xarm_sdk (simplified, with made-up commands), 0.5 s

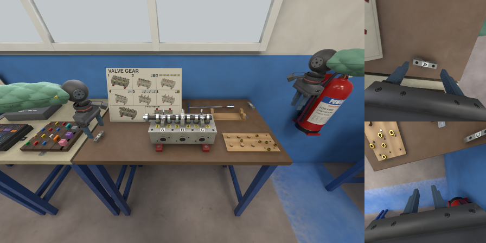R 733 -562 152, 0 0 -100, 100 -1 0, 31. L 657 424 61, 0 0 -100, -99 11 0, 80. Base. Head 0 39. Camera 146 0 533, 77 0 -64, 0 -100 0
right.set_servo_cartesian([733.1, -562.2, 152.1, 179.8, 0.1, 89.6])
right.set_gripper_position(238)
left.set_servo_cartesian([656.6, 424.0, 60.6, 179.8, -0.2, -96.5])
left.set_gripper_position(620)
base.move(0.0, 0.0, 0.0)
head.move(0.0, 39.0)

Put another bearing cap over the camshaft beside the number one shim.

right.set_servo_cartesian([733.0, -562.3, 152.1, 179.8, 0.0, 89.6])
left.set_servo_cartesian([656.7, 424.8, 30.3, 179.9, -0.3, -96.5])
